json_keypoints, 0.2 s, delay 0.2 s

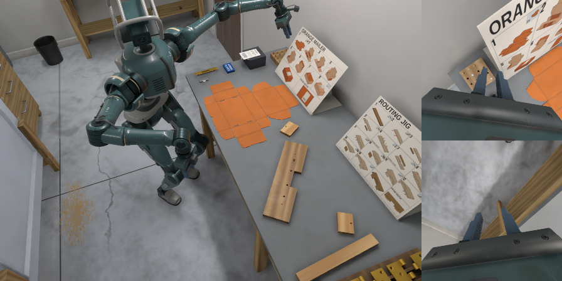R 471 -350 149, 0 -1 -100, -15 99 0, 41. L 499 677 218, 39 9 -92, 4 -100 -8, 20. Base. Camera 989 -875 1176, -39 52 -76, 86 51 -8
{"right": {"points": [470.9, -349.1, 268.7, 475.2, -379.8, 148.8, 465.9, -319.7, 148.5]}, "left": {"points": [452.7, 665.8, 327.8, 499.8, 656.9, 216.0, 498.3, 696.9, 219.4]}, "base": [0.0, 0.0, 0.000]}

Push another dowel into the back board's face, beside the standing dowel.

{"right": {"points": [470.9, -349.2, 268.5, 475.2, -379.9, 148.7, 465.9, -319.8, 148.4]}, "left": {"points": [445.7, 723.7, 255.1, 503.2, 723.2, 147.9, 492.4, 761.9, 149.5]}, "base": [0.1, -0.2, 0.000]}
